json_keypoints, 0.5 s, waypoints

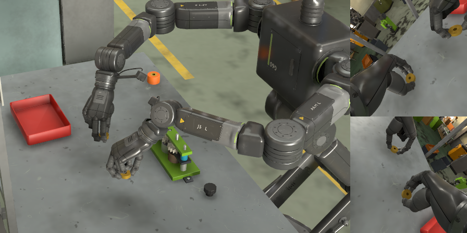R 617 -95 77, -1 0 -100, 65 76 0, 21, tips 15 29 124, 24 65 125, 6 64 125, -10 42 56, -22 42 51. L 619 83 72, 0 1 -100, -96 27 0, 21, tips 15 -29 124, 24 -64 125, 6 -65 126, -10 -43 56, -22 -42 51. Base. Camera 1080 1219 1106, -39 -73 -57, -90 43 6
{"right": {"points": [617.9, -95.0, 196.7, 603.7, -110.4, 76.8, 630.3, -79.3, 76.7], "thumb": [15.0, 28.7, 123.9], "index": [24.0, 65.2, 124.9], "middle": [6.0, 64.2, 125.1], "ring": [-9.9, 42.0, 56.0], "little": [-21.7, 41.5, 50.7]}, "left": {"points": [619.8, 82.3, 192.3, 599.8, 88.5, 72.4, 639.0, 77.7, 72.2], "thumb": [14.6, -28.7, 123.7], "index": [23.8, -63.8, 125.4], "middle": [5.7, -65.0, 125.5], "ring": [-9.9, -42.6, 56.1], "little": [-22.0, -41.6, 50.9]}, "base": [0.0, 0.0, 0.000]}

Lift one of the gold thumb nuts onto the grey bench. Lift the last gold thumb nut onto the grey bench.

{"right": {"points": [620.5, -95.6, 135.8, 611.9, -105.4, 15.8, 628.7, -85.6, 15.8], "thumb": [17.1, 49.0, 117.6], "index": [22.4, 55.0, 121.9], "middle": [5.8, 54.2, 120.6], "ring": [-10.0, 42.2, 55.9], "little": [-21.0, 40.7, 51.3]}, "left": {"points": [621.6, 82.7, 136.5, 609.3, 86.5, 16.5, 634.3, 79.6, 16.5], "thumb": [16.5, -48.6, 117.3], "index": [21.9, -52.9, 122.1], "middle": [5.6, -52.6, 121.0], "ring": [-10.0, -42.0, 56.4], "little": [-21.5, -41.2, 51.8]}, "base": [0.0, -0.1, 0.000]}
